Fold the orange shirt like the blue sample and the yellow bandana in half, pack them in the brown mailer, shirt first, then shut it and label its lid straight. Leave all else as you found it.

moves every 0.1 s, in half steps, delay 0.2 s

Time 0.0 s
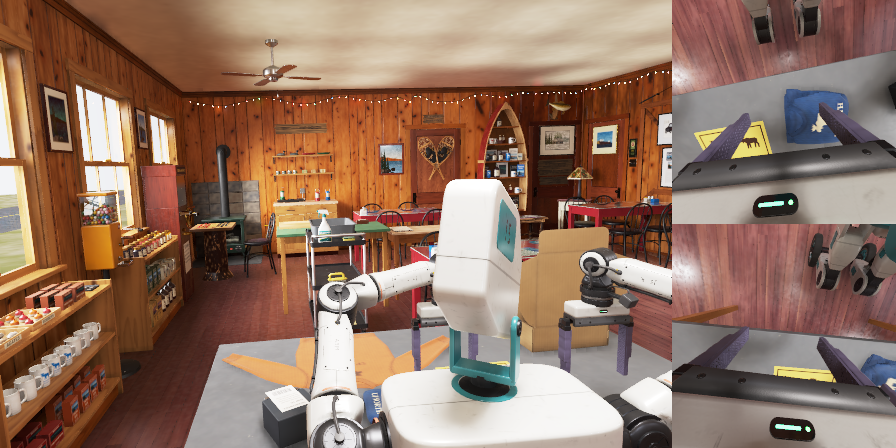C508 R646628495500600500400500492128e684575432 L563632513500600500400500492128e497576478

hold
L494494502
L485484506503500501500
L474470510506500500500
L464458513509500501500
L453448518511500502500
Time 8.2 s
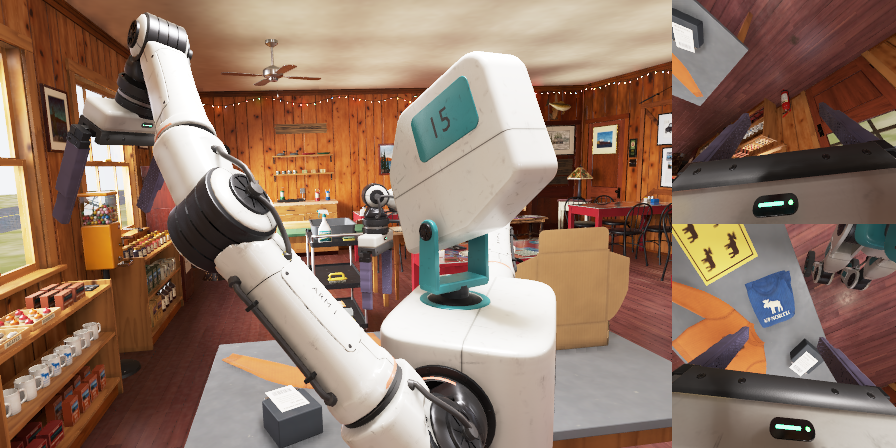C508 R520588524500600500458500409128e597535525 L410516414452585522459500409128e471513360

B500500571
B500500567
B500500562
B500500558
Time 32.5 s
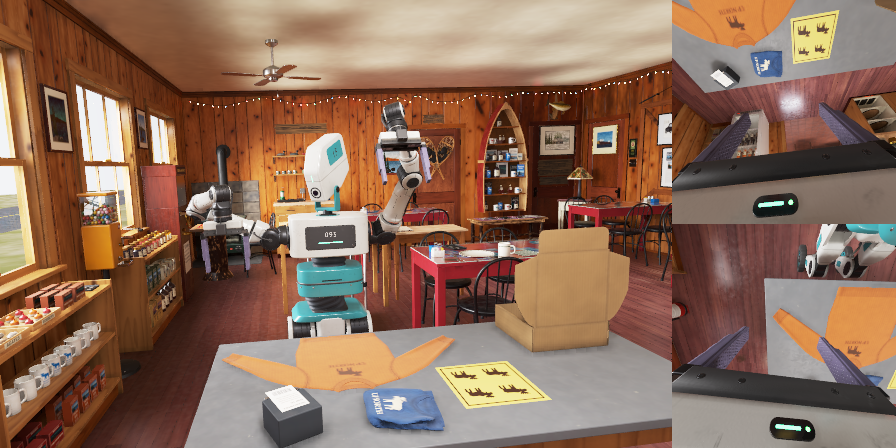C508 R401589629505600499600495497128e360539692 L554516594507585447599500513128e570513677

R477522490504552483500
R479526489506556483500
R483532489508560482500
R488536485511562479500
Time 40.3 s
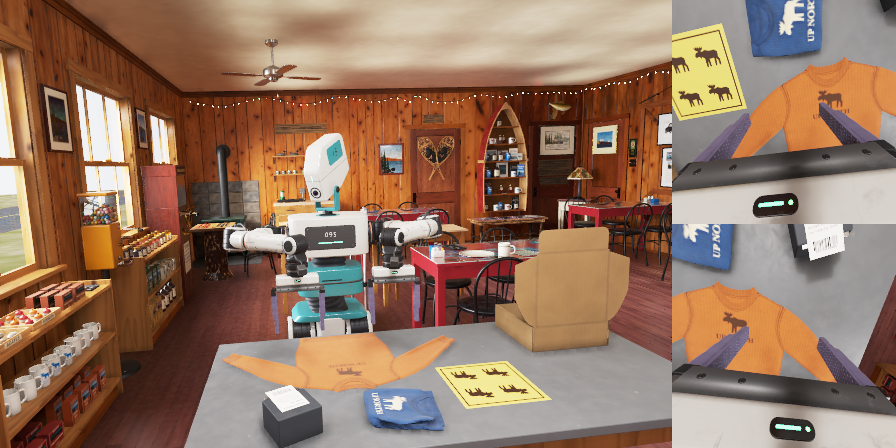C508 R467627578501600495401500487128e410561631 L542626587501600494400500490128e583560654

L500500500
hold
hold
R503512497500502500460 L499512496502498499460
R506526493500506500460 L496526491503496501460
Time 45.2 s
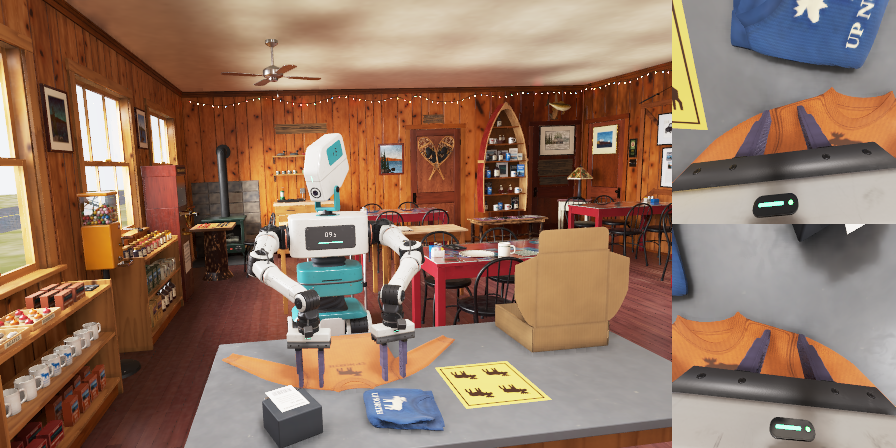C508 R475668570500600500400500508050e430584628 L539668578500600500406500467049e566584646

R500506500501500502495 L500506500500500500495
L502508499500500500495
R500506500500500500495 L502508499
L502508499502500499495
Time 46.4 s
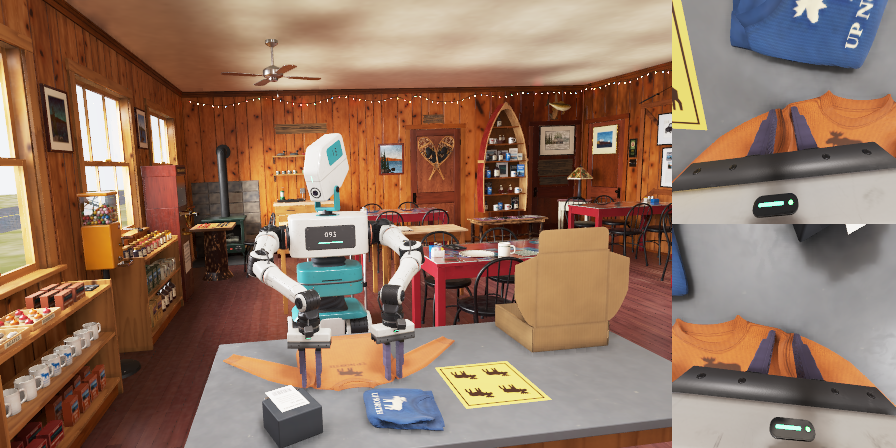C508 R475668570500600499400500508032e430584628 L539668578500600500406500467023e566584646

R497508499501500502495
L503510501499500498495
R496506500500500500495
L503508501502500499495
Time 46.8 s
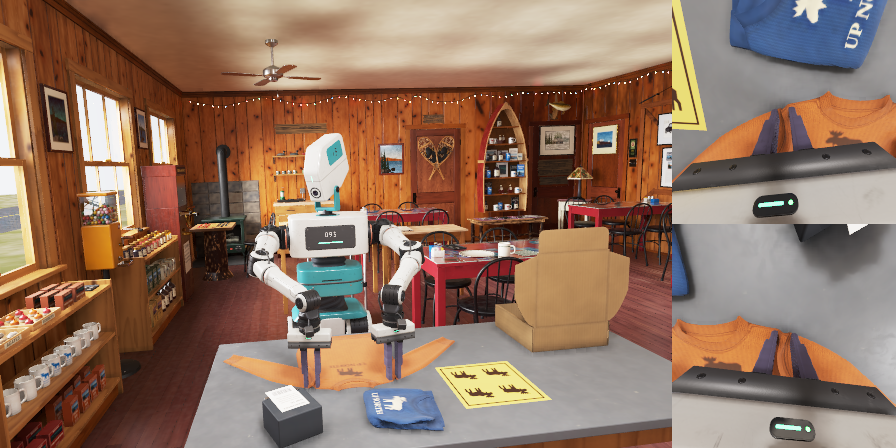C508 R475668570500600499400500508024e430584628 L539668578499600500406499467015e566584646

R496508500501500502495
L504510500502500499497
R497508499501500502495
L504510500499500498497
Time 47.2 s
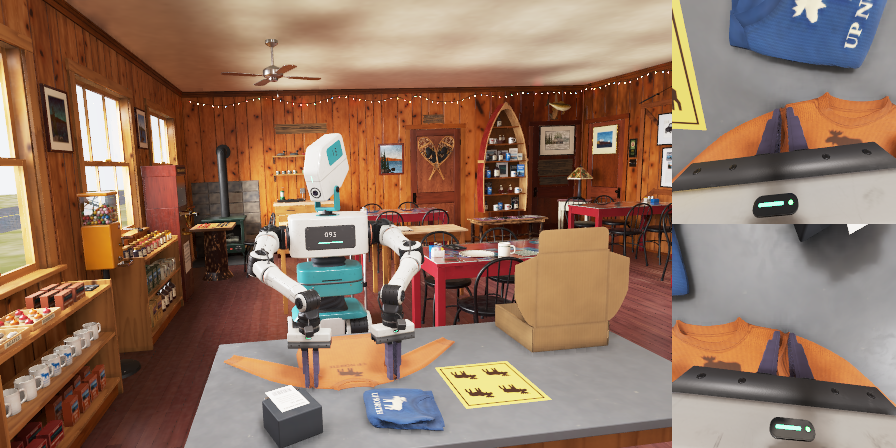C508 R475668570500600499400500508016e430584628 L538668578499600500406499467008e565584646

R496508500500500500497
L504508500
R493508498501502502497
L504510500501500497497
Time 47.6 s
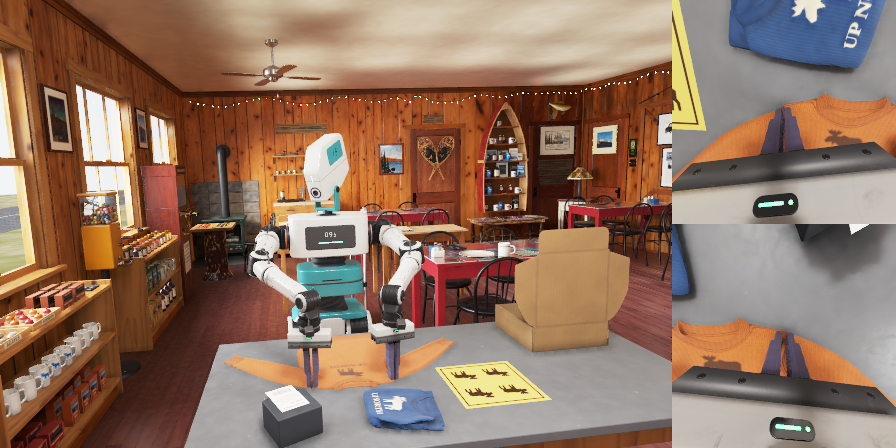C508 R475668570501600499400501508009e430584628 L538668578499600500406499467004e566584646

R493508498501500502497
L506508500
R495508498 L504508500500500500504
R499508498 L500510500
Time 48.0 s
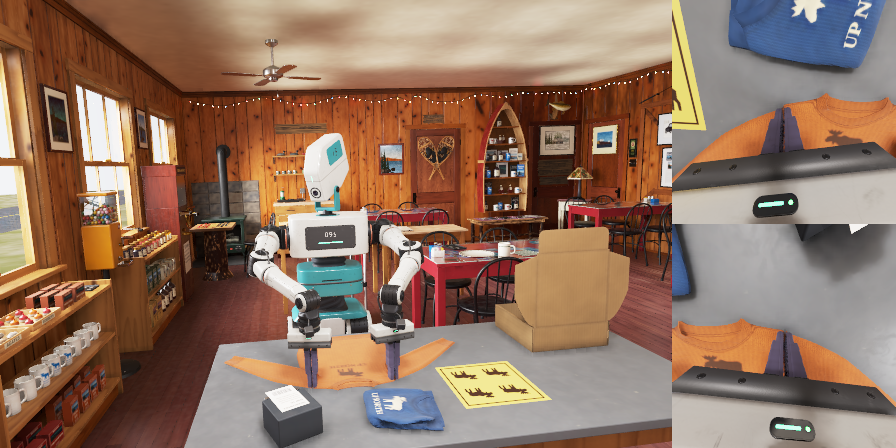C508 R475668570501600500400501508004e430584628 L538668578500600500405500467003e565584646

R502508499 L497510499
R504508499499500503504 L495508498
R506508498 L495510498
R506508498 L495510498
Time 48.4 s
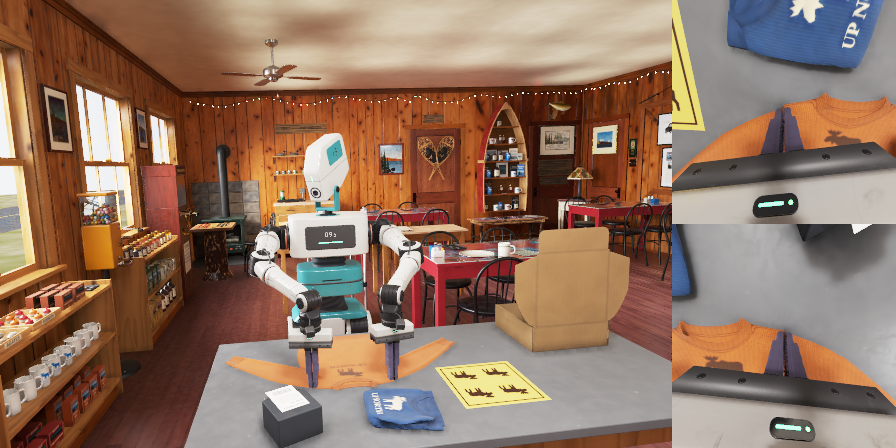C508 R476668570501600500400501508004e431584629 L538668578499600500405499467004e565584646

R506508500 L492510497
R508508499 L492510497
R508508499 L490510497
R511510500 L490510497
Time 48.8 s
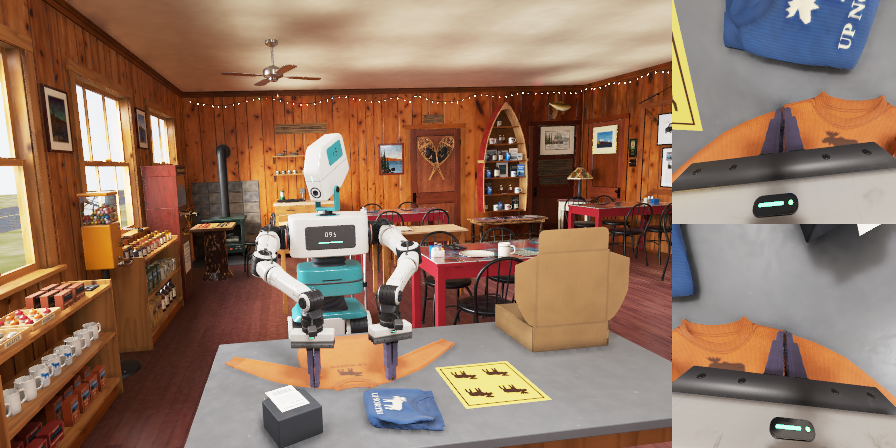C508 R477668570500600499400500508004e433584629 L536668578500600500406500467004e563584646

L491508499
R506508500
L497510499
hold
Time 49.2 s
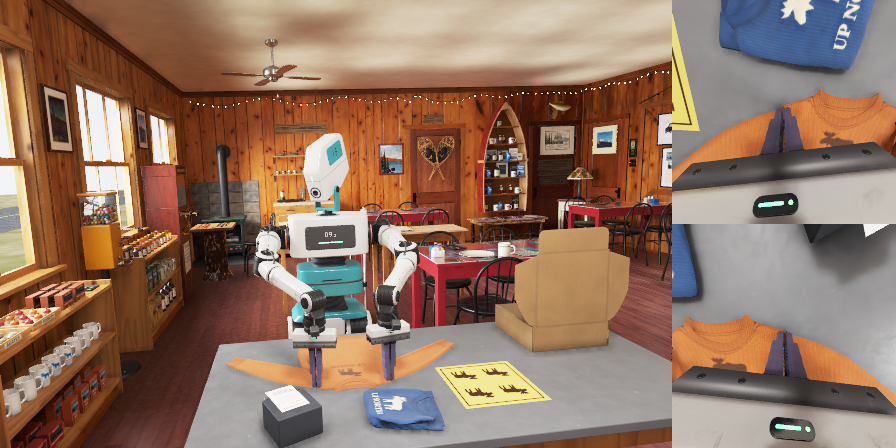C508 R479668570500600499400500508004e435585629 L535668577500600500406500467004e561584646

hold
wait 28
R501498502499500498490 L498500501500500500490
R501486504 L499488503497500499500
R498468505497500499500 L500470504496500500500
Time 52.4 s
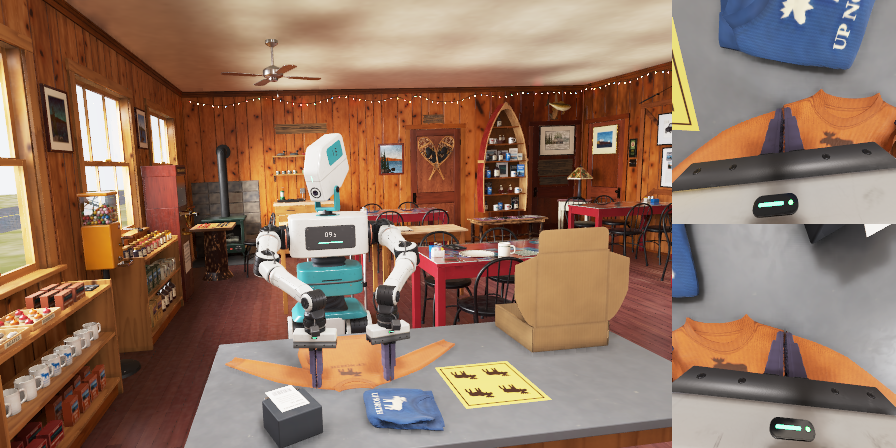C508 R479668570500600499400500508004e435585629 L535668577500600500406500467004e561585646

R498452507496500500500 L498452507494500500500
R497442510493500498500 L499442509493500498500
R498438511491500499500 L498438511493500498500
R499436513491500499500 L499436513491500499500
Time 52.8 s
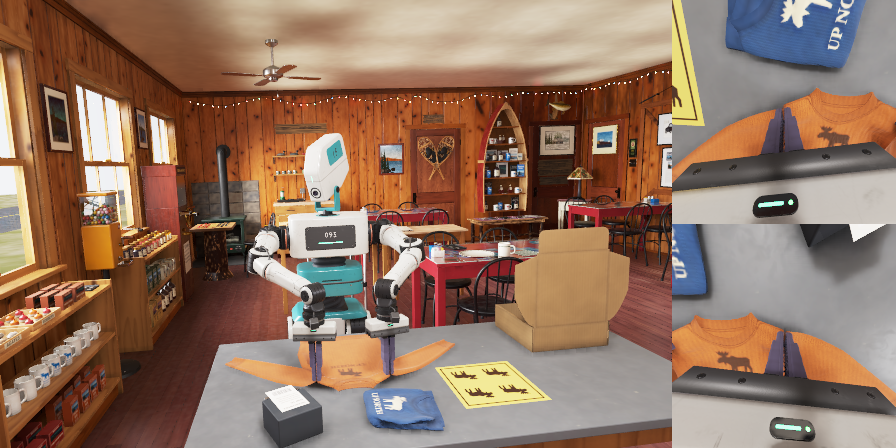C508 R479662571500600497400501508004e429580628 L534662578500600497406499467003e567580646

R499436515491500499500 L499434515490500497500
R497436516491498499500 L499436515490502497500
R495436515491498499500 L497436516491502499500
R496438517490498497500 L498438518489502500500
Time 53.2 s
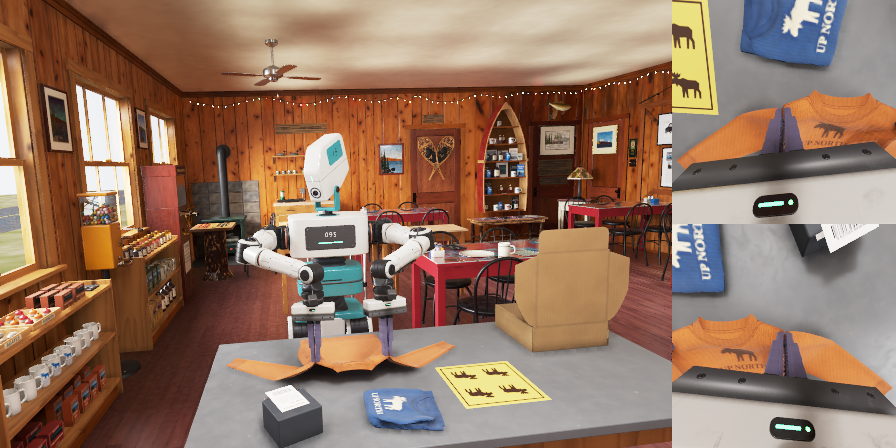C508 R479648574501599489400502508004e420572628 L534648581502599489405498467003e576571649

R498438518489498498500 L498438518489502498500
R498436518489498500500 L496436517490502497500
R497436516489498500500 L496436517490502497500
R497438516489498500500 L498438518489502498500
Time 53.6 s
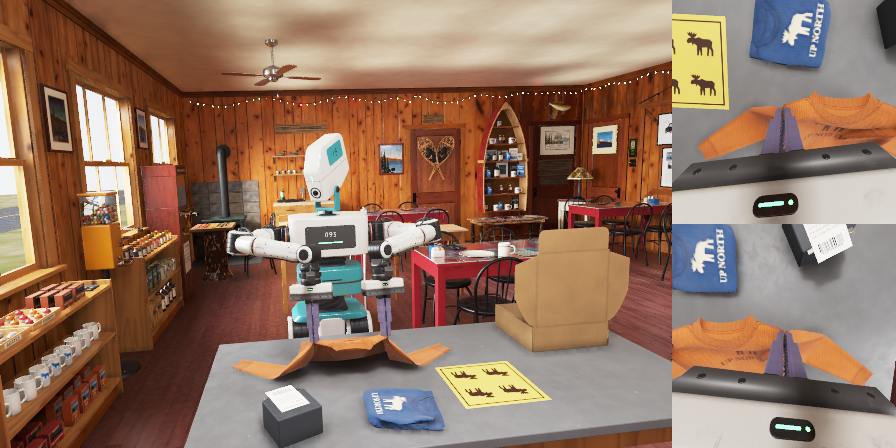C508 R478634578503598481400504506004e412564630 L534634585503598480405497469003e583563653

R497438516489498500500 L498436518489502498500
R498436518489498500500 L498436518491502499500
R496436519490498497500 L498438518490502497500
R498436518490498497500 L496436517489502498500e509464518
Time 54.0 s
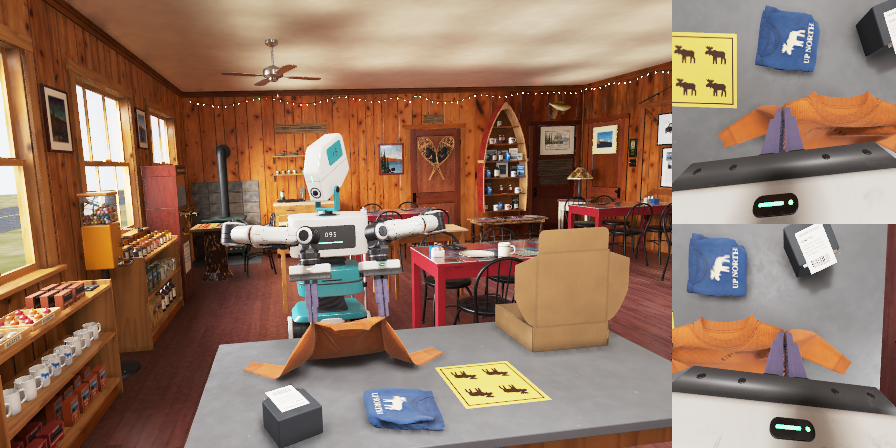C508 R477619581503596472400505504004e407557633 L533619589504596472404496471003e587556657

R497436516489498500500 L497434516489502498500e508460521
R499434513489498500500 L499436515490502497500e507468519
R498434511489498500500 L498436511490502497500
R498434507489498500500e494464517 L498434507490502497500
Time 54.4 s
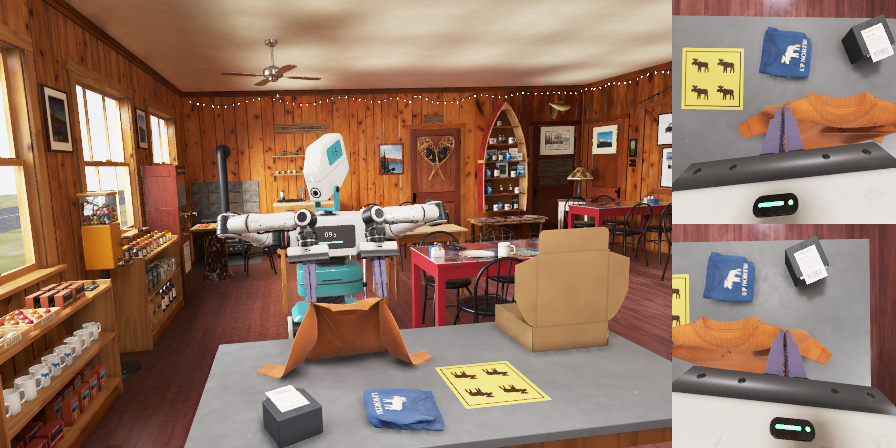C508 R477605585505593464400506502004e403550636 L532605592505593463404495473003e590548661

R499434503489498500500 L500432504489504498500
R500432500489496500500 L500432500489504498500
R500432496489496500500 L500432496490504497500
R501434491490498502500 L501434491490502495500
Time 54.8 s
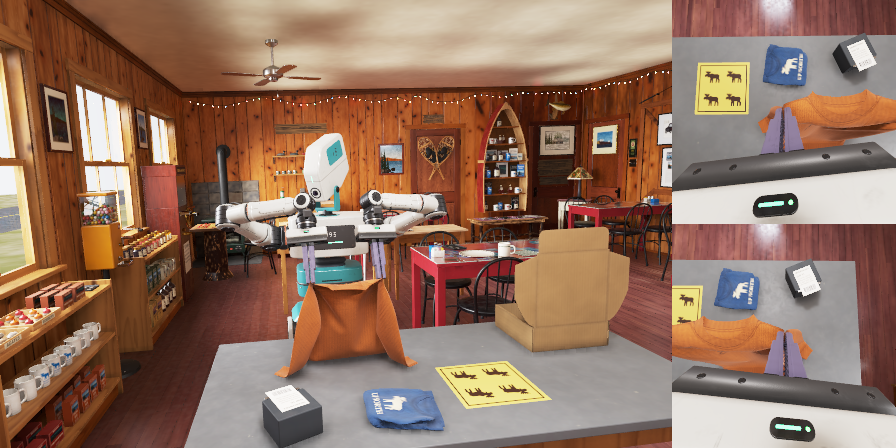C508 R476590587506590456400506500004e402543639 L532590594506590456403494475003e590542665

R500434489490498502500 L501434487490502495500
R502434482487496501500 L502434482490504495500
R503436475487496501500 L502436478489504498500
R504442466487498501500 L504442466488504496500
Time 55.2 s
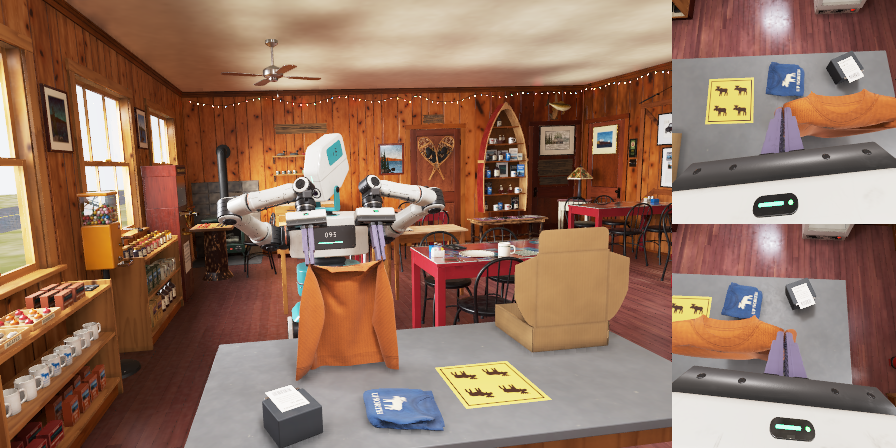C508 R477575585506586450400506497004e403537642 L533575593507586449403495478003e589537666

R504450456487498499500 L506450455488502496500
R507460444487498499500 L507460444486502497500
R508472437487498499500 L508472437487502499500
R509484434487500499500 L509484434489500498500e481498488
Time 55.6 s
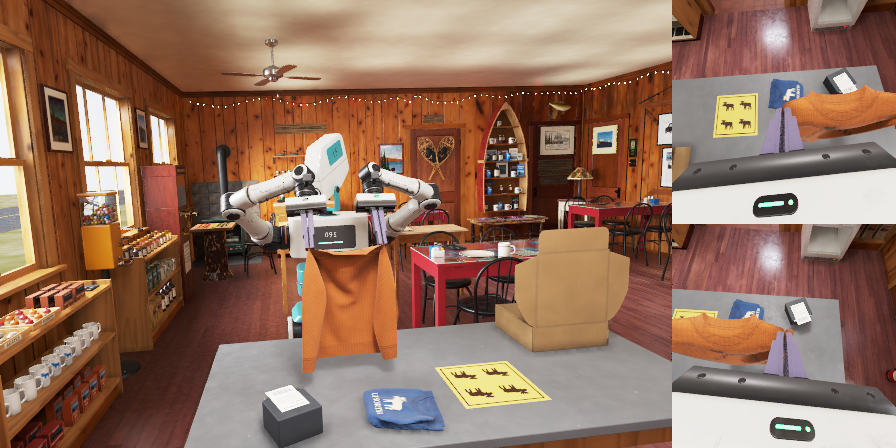C508 R477562578508581442400505494004e406534643 L533562586508581442402496481003e585533666

R509492433489500498500 L509492434489500498500
R507494440489500500500 L507492440489500498500
R506496448491500499500 L508496448491500499500
R507496461493500498500 L506498459494500500500
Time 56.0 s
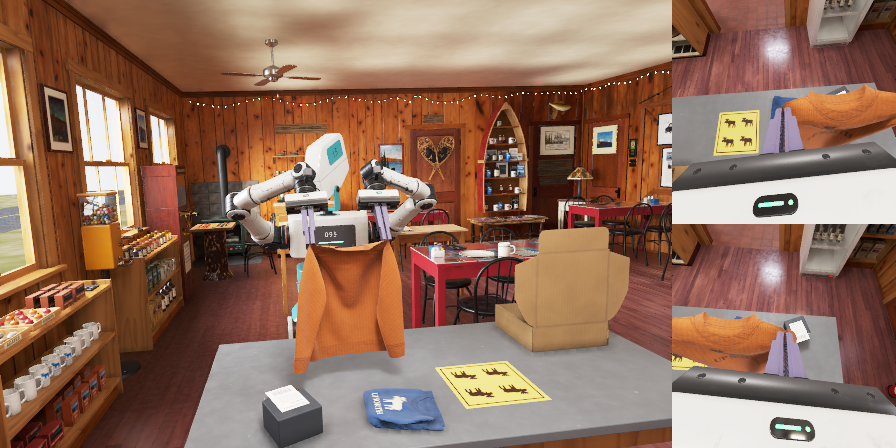C508 R479558564509576435400505493004e412534641 L535558571509576435402496482003e580533664

R503498473496500500500 L505498473494500500500
R501500487
L499500498
R500498500 L500500500
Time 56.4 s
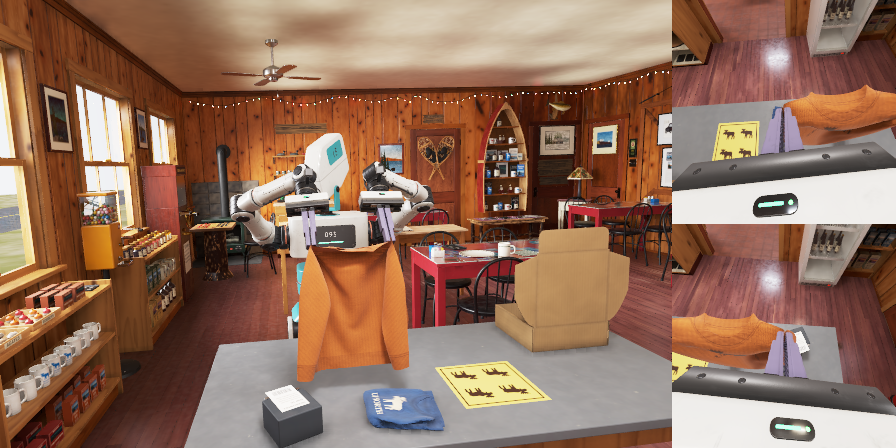C508 R480557554509573432400505493004e416535639 L536557562509572431402495482003e577535661

hold
hold
hold
hold
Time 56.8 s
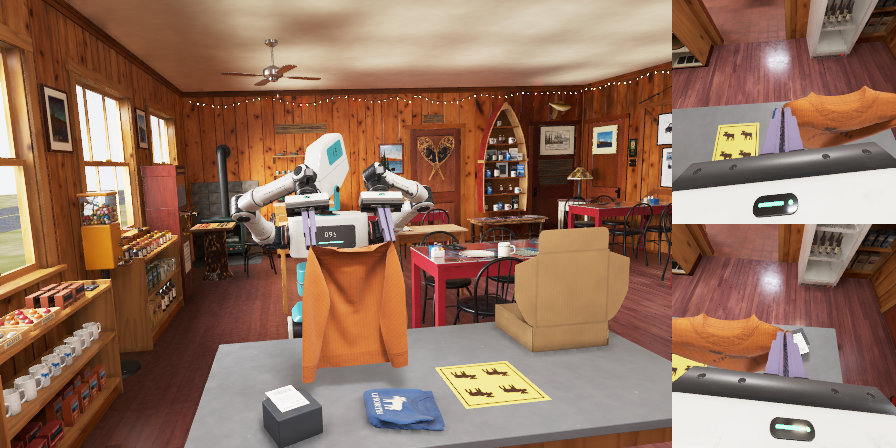C508 R480557554509573432400505493004e416535639 L536557562509572431402495482003e577535661

hold
hold
hold
hold
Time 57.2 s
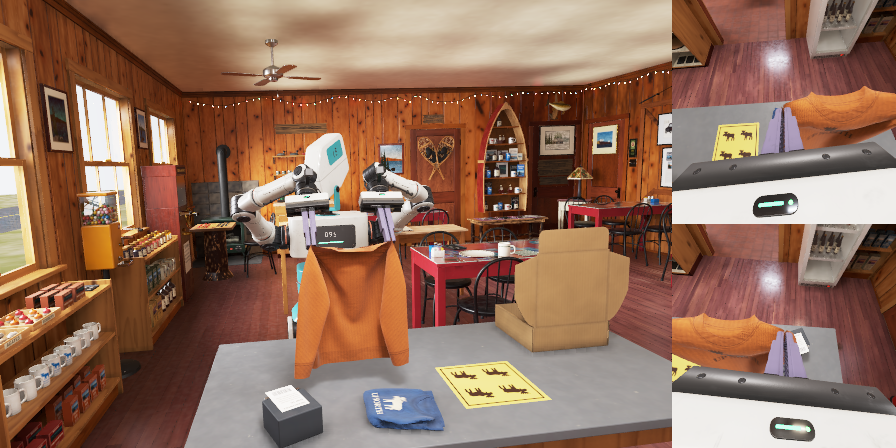C508 R480557554509573432400505493004e416535639 L536557562509572431402495482003e577535661

hold
hold
hold
hold
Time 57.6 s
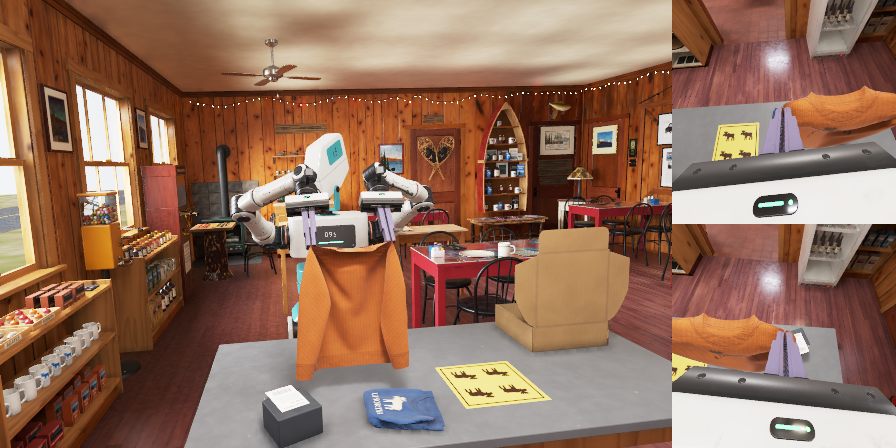C508 R480557554509573432400505493004e416535639 L536557562509572431402495482003e577535661

hold
hold
hold
hold
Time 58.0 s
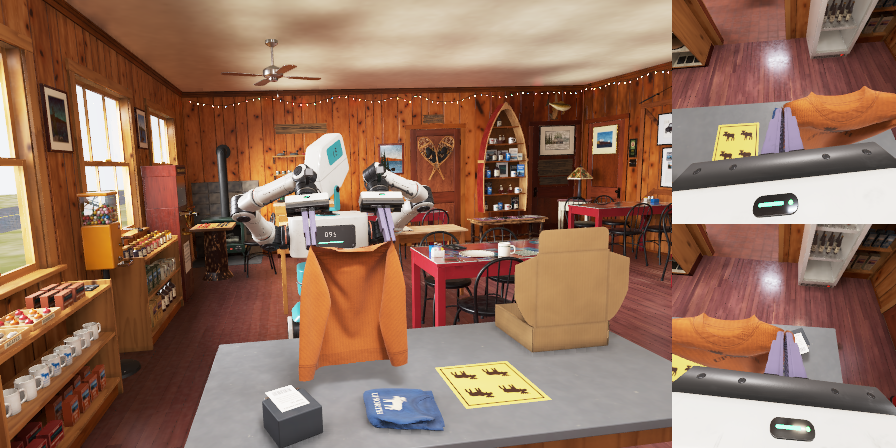C508 R480557554509573432400505493004e416535639 L537557562509572431402495482003e577535661

hold
hold
hold
hold
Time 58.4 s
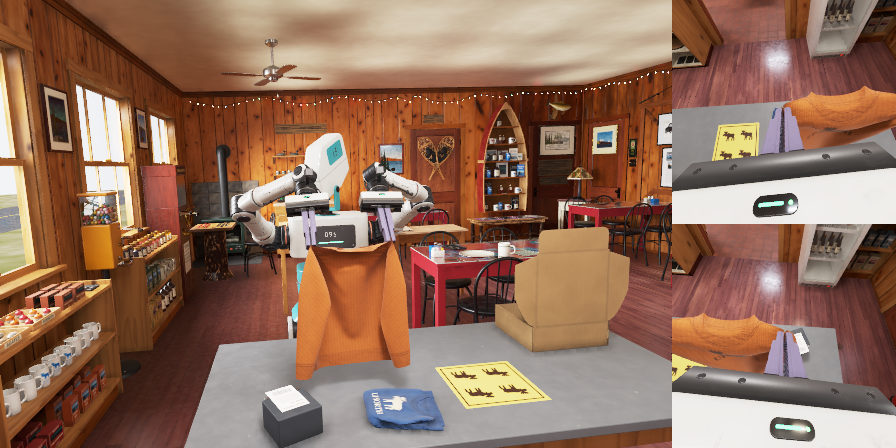C508 R480557554509573432400505493004e416535639 L537557562509572431402495482003e577535661

hold
hold
hold
hold
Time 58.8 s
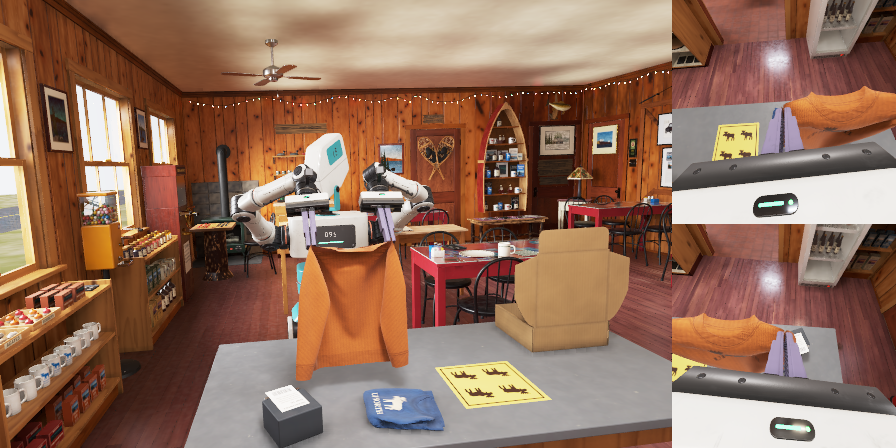C508 R480557554509573432400505493004e416535639 L536557562509572431402495482003e577535661

hold
hold
hold
hold
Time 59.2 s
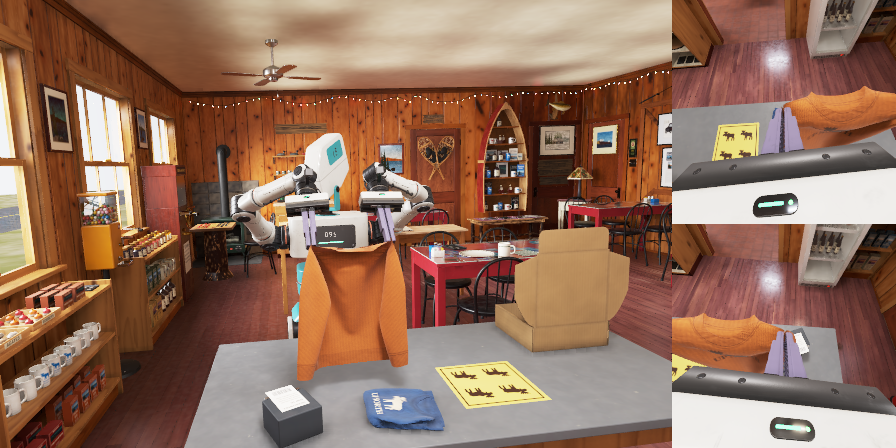C508 R480557554509573432400505493004e416535639 L536557562509572431402495482003e577535661

hold
hold
R500508504 L500506504
R500518511497498499500 L500516511499502498500
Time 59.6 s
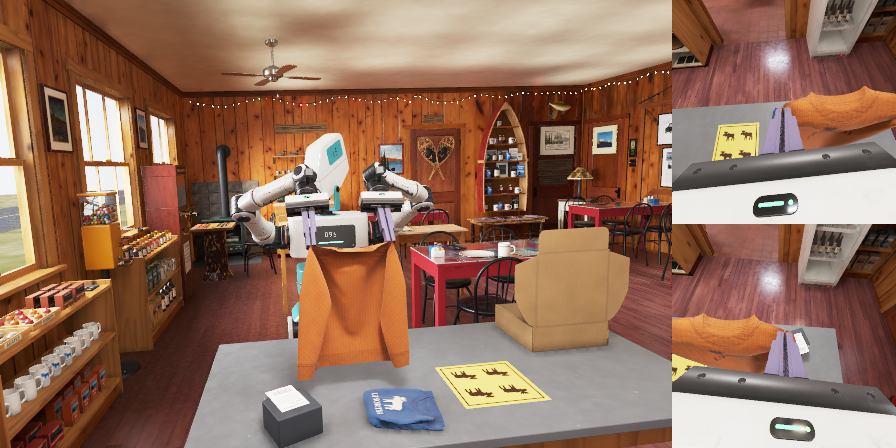C508 R480557554509573432400505493004e416535639 L536557562509572431402495482003e577535661

R500528517496498500500 L499528515
R498536522496498501500 L499538520497502499500
R498544529496498501500 L498544529497502499500
R498548533496498501500e466508506 L498548533497502499500
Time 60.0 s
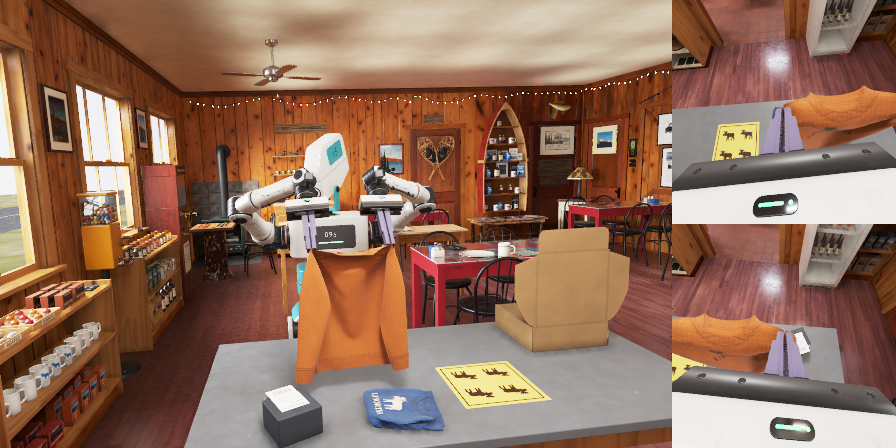C508 R480561556509571430400505492004e412537639 L536561564509571430402496483003e580536662

R497548537496500500500 L495546538497500499500
R496546540497500499500 L496546540497500499500
R494544541498500501500 L497544542497500499500
R494544541498500501500 L495544543498500501500
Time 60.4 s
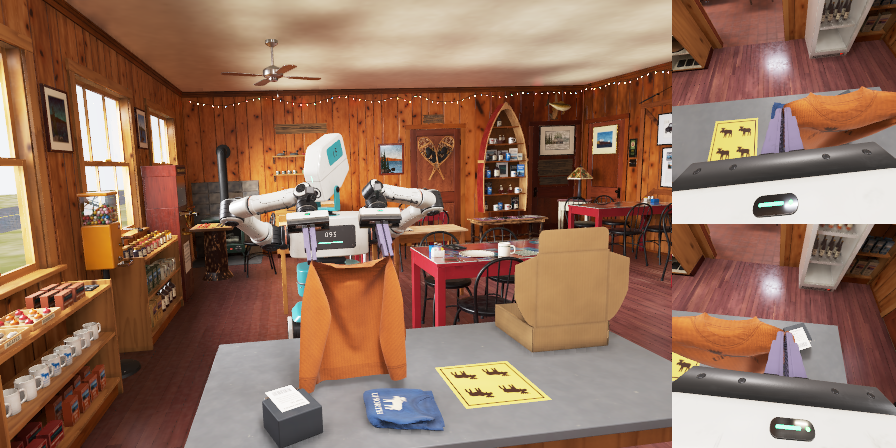C508 R480571563510568428401504491004e405539640 L536571571509569428401496484003e588539664

R493544543497500499500 L495542543498500501500e522506513
R493542543496500500500 L495542543497500499500
R493542543 L493542543497500499500
R495544543498500501500 L495544543497500499500
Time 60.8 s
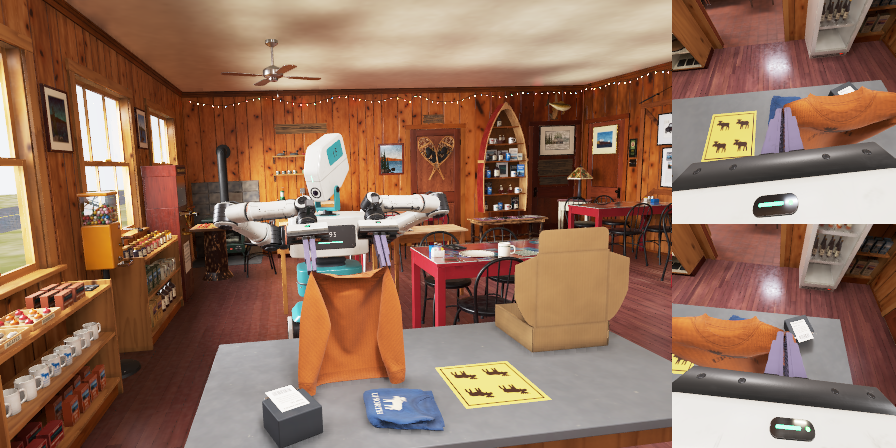C508 R479581572510567426401505491004e399542641 L535581580509567427401496484003e593542667

R495544543497500499500 L495544543497500499500
R495544543496500500500 L495542543497500499500
R492544541 L495542543496500500500
R494542541498500501500 L495542543
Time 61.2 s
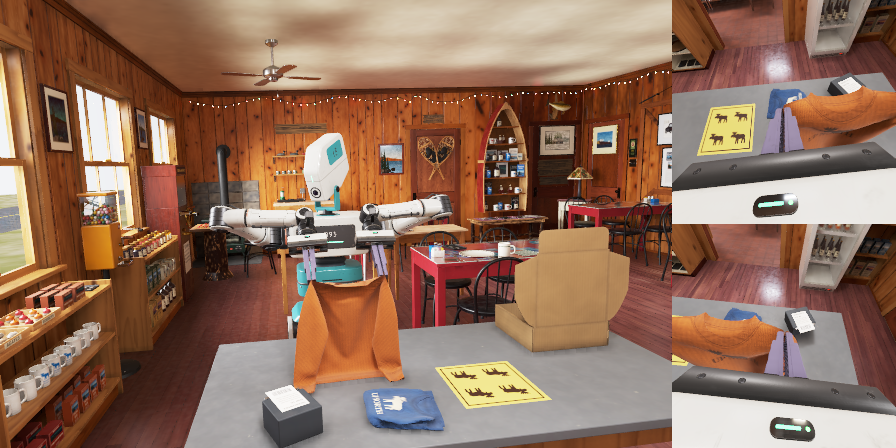C508 R477590582510564424401505490004e396545641 L533590590510565425401496484003e597544668

R495538538497500499500e499506498 L495538538498500501500e503508501
R496534534497500499500 L497532531498500501500
R497524525 L498524524
R497518516 L498518518499500498500
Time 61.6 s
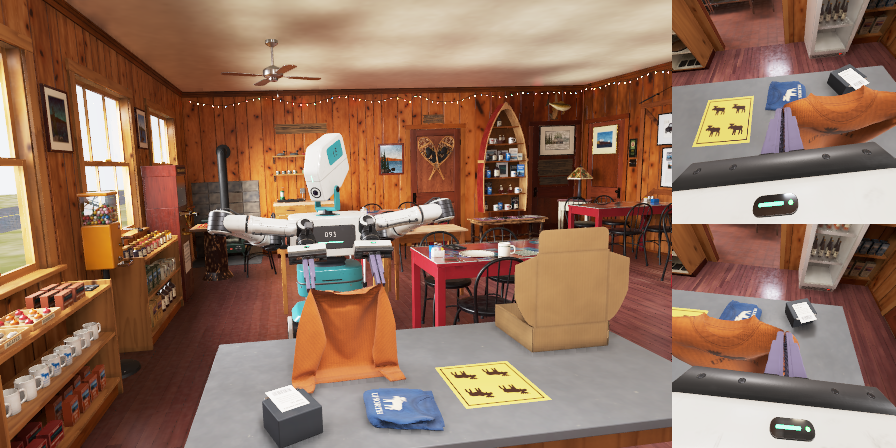C508 R476600591510562422401505490004e395548640 L532599599510563423401496484003e598547668

R499510509
hold
L500500500
hold
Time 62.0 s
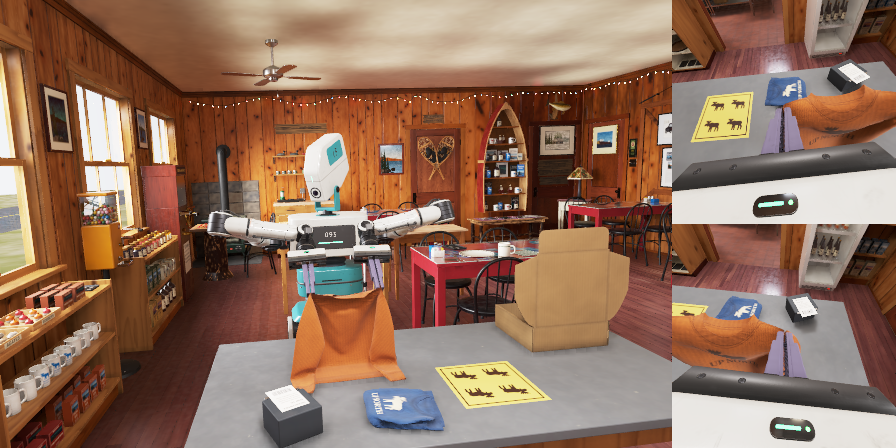C508 R475604595511562422401505490004e395549640 L532603603510562422401496484003e598549668

R502498499498500501500
R501498497 L499500498 B499500500
R500500494 L500500496 B497500500
R500500489 L501500491 B495500500
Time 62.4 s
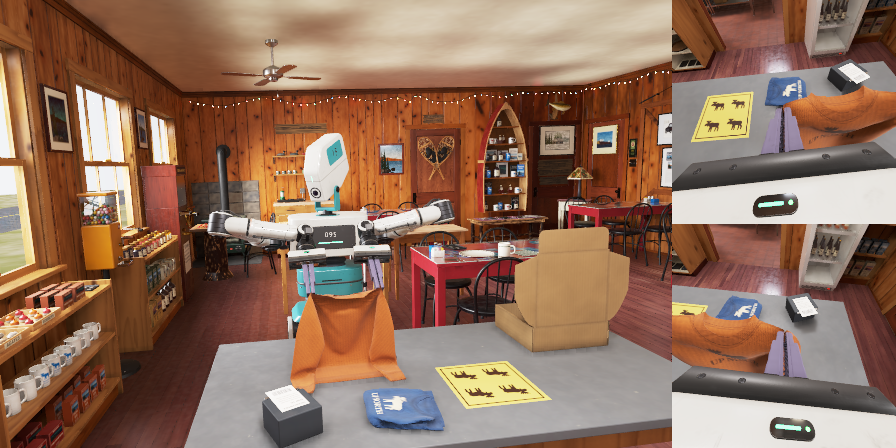C508 R476604595510561422401504490004e395549640 L532603603510562422401496484003e598549667

R501500487 L503500486 B493500500
R503500484 L504500481 B491500500
R503500480 L503498480 B489500500
R504500477 L502498478 B488500500
